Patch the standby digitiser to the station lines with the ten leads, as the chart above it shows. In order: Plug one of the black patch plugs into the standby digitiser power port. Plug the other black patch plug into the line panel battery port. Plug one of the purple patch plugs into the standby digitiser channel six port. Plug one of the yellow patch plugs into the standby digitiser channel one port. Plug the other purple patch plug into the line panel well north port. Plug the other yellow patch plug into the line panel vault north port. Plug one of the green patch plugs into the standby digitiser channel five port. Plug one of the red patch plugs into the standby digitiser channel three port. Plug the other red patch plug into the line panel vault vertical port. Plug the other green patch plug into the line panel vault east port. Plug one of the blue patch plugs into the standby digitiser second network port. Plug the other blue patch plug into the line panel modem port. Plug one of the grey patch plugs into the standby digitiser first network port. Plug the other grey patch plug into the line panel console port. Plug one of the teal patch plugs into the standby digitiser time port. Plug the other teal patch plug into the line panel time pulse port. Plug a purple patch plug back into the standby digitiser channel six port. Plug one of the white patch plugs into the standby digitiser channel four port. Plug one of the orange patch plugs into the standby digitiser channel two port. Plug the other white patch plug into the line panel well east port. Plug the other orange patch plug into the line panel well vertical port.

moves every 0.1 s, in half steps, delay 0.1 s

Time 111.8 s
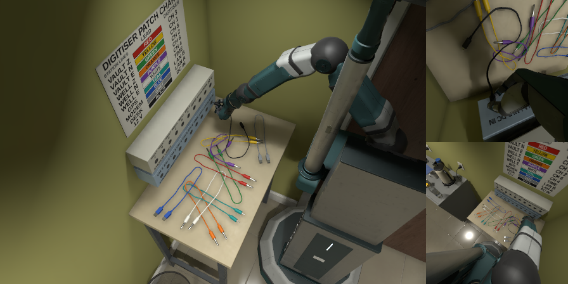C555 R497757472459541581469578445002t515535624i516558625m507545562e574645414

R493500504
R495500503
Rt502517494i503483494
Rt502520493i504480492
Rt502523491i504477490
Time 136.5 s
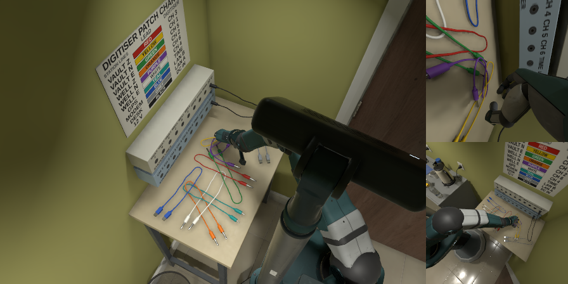C555 R508777443526576560407504536013t518527607i517567608m506544574e546661358

R501508498
hold
hold
R498522508
R496542514498500499500
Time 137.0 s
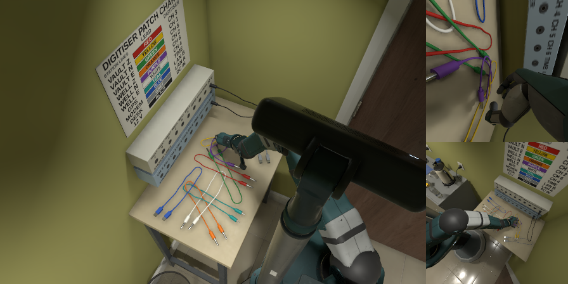C555 R508780443524573564407500536013t518527607i517567608m506544574e545664360

R497540510
R499528502
R501522498
R501520498
R500512500
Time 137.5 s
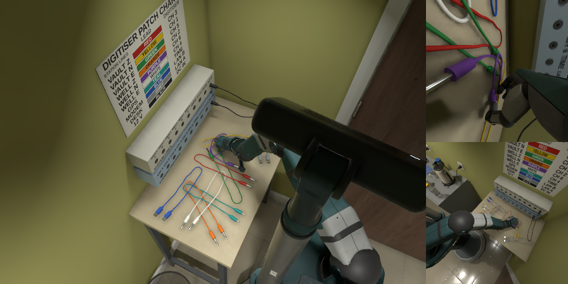C555 R508789445525574563407501536013t518527607i517567608m506544574e544672363

hold
R501502498
hold
Rt500505500i500495500
hold
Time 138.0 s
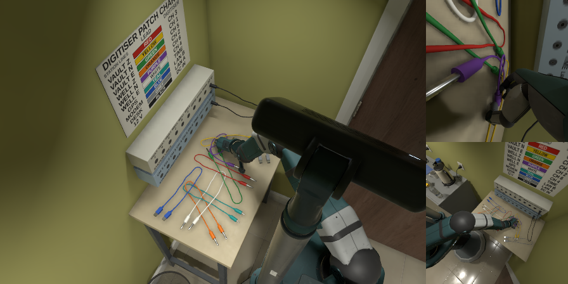C555 R508791445525574563407500536012t517528606i517566608m506544574e543673364

Ri501495500
Ri500495500
Ri501495500
R502502501500500500500t500501500i501495500
Rt500503500i501495500
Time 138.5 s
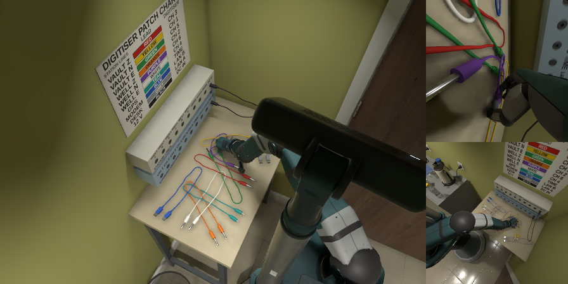C555 R508791445525574563407500536005t517532607i518560608m506544574e543673364

Rt500501500i500495500
Rt500502498i500496498
Rt501506496i501493496m500500497
R502498501t501510495i502491494
R502480499m500500497
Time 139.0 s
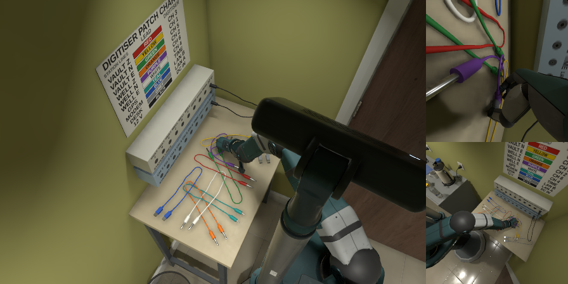C555 R508791445525574563407500536002t517533606i518558608m506544573e543673364

R502464501t501507497i501493497m500500497
R500472500t501504498i501495498m500500497
R500490500t501503499i501496499m500500497
Rm500500497
Rm500500497
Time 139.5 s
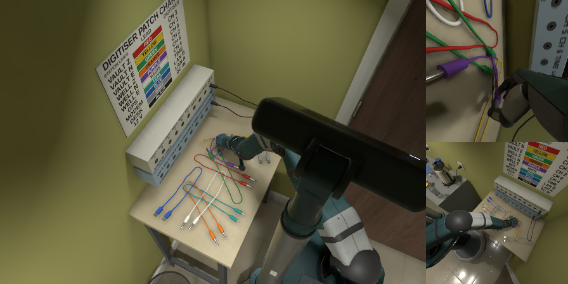C555 R508786445525574563407500536002t518534606i519558608m506544568e544669362

Rm500500497
R500502500
R500520500m500501498
R500536500
R500528500
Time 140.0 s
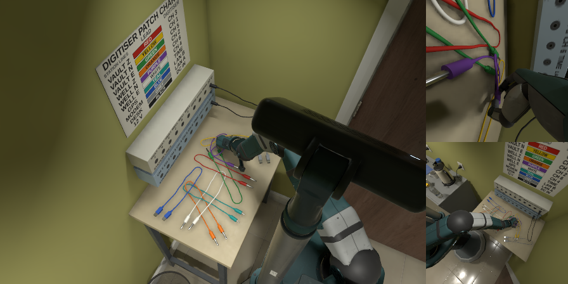C555 R508788445525574563407500536002t518534606i519558608m507544564e544671363

hold
Rt500505498i500495498
Rt500504498
hold
Rt500503499i500497499m500499502
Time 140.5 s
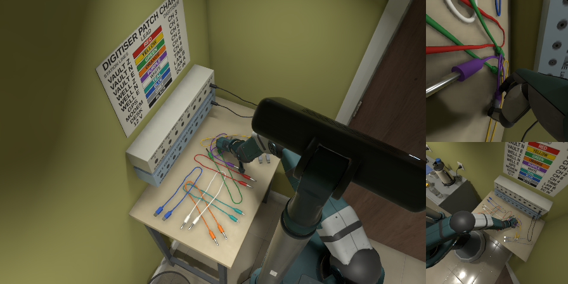C555 R508791445524574563407500536002t518534606i518558608m506545564e543673364

Rt500499500i500502499m500499507
Rt500497501i499505500m500499508
Ri499505500m500500504
Rt500497500i499505500m500500502
Rm500500502
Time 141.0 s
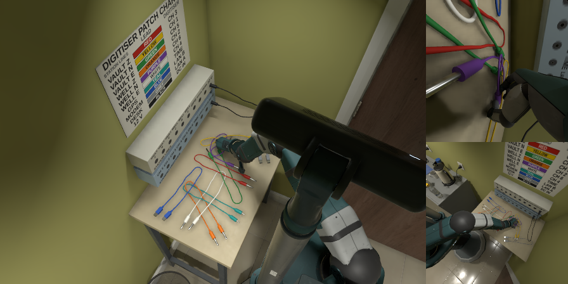C555 R508791445525574563407500536006t517532607i518562608m507544571e543673364

R501498498t501498500
R499496496i500501500m500500502
Rt501500500i500499500m500500502
Rt500501500
R500498500
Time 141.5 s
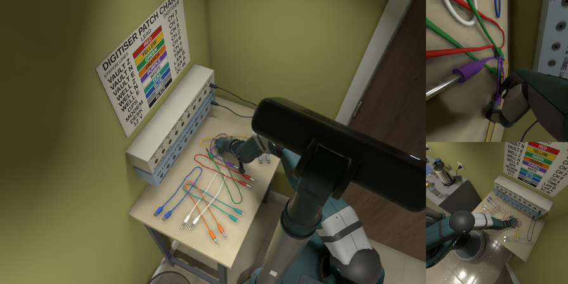C555 R508790444524574563407500536009t518530606i518564608m507543574e543673363

Ri500499500
hold
hold
Rt500504500i501495500
hold
Rt500504500i501495500
